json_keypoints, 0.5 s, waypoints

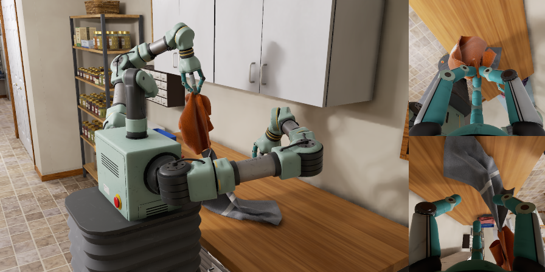R 531 1 250, 7 49 -87, -80 55 25, 67, tips 0 -41 147, 35 21 146, -36 21 146. L 420 298 500, 26 0 -97, 97 0 26, 4, tips 0 11 144, 8 -4 143, -9 -5 144. Base. Camera -418 -1058 765, 52 81 -28, 84 -54 1
{"right": {"points": [522.1, -57.6, 354.1, 565.2, -22.6, 239.3, 496.2, 25.3, 260.7], "thumb": [0.0, -41.3, 146.6], "index": [35.5, 20.7, 146.4], "middle": [-36.0, 20.9, 146.4]}, "left": {"points": [389.2, 298.1, 615.9, 431.8, 298.4, 503.1, 408.5, 298.5, 496.9], "thumb": [0.0, 11.2, 144.4], "index": [8.1, -4.0, 143.3], "middle": [-8.7, -4.8, 143.8]}, "base": [0.0, 0.0, 0.000]}

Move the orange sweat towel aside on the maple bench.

{"right": {"points": [480.0, -1.4, 303.9, 532.6, 86.4, 227.7, 448.1, 103.4, 238.3], "thumb": [0.0, -41.4, 146.5], "index": [35.5, 20.9, 146.3], "middle": [-36.1, 20.9, 146.3]}, "left": {"points": [388.9, 298.2, 616.2, 432.0, 298.5, 503.5, 407.8, 298.5, 497.1], "thumb": [0.0, -4.8, 134.4], "index": [-10.5, 5.8, 129.2], "middle": [12.1, 7.1, 128.7]}}
